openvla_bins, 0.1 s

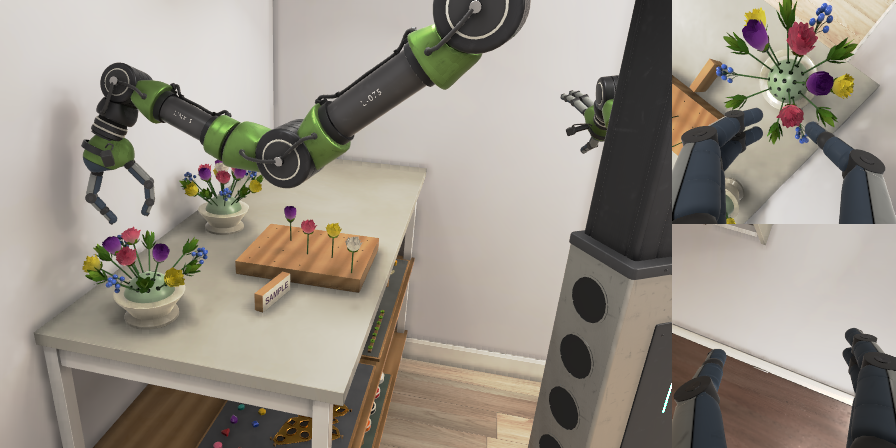R 622 -261 1469, -6 -18 98, -36 -92 -19, 126, tips 0 -75 146, 12 74 147, -12 74 147. L -400 -25 1098, 21 93 29, -94 27 -18, 46, tips 0 32 146, 12 -31 146, -12 -31 146. Base. Camera 1471, 3 -92 -39

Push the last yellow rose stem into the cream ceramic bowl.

128 128 128 128 128 128 255 128 128 128 128 128 128 128 128 128 140 124 131 131 127 129 94 128 128 128 128 128 128 128 128 128 128 128 128
